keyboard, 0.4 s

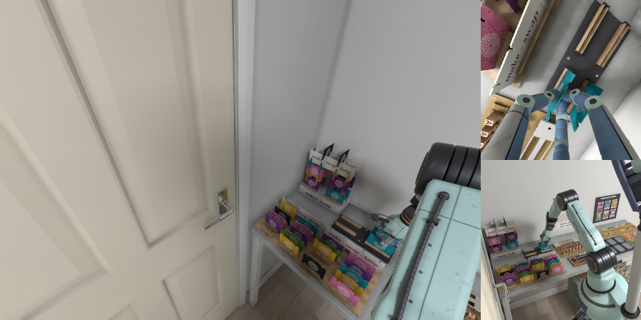R 551 678 466, -9 98 16, 75 -4 66, 3, tips 0 -11 147, 7 5 146, -7 5 146. Base. Camera 744, 0 55 84, 100 0 0

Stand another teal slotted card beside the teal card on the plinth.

> r16 w1 z28 thumb 0 -13 0 index 12 6 1 middle -11 6 0
